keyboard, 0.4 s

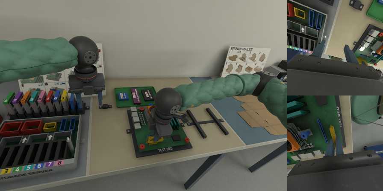R 120 500 336, 0 100 0, 23 0 -97, 6. L -154 398 399, 0 100 0, 94 0 34, 60. Base. Camera 1380, 9 64 77, 99 -14 0

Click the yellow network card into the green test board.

R> r9 w2 x6 L> f1 w1
